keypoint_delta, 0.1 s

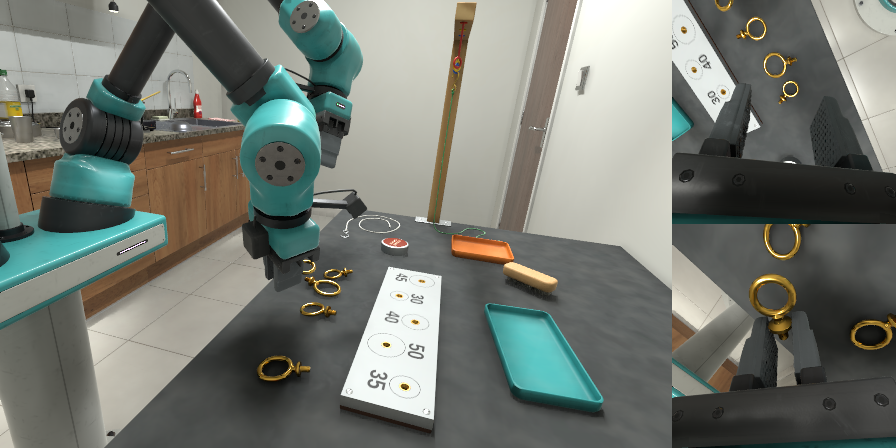R -58 240 473, -2 95 30, 59 25 -77, 16. L -29 111 649, -12 91 -39, -56 26 79, 52. Camera 331, 2 33 95, 100 -6 0

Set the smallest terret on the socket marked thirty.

R498494491525490519513481550 L509514486476479452509485482
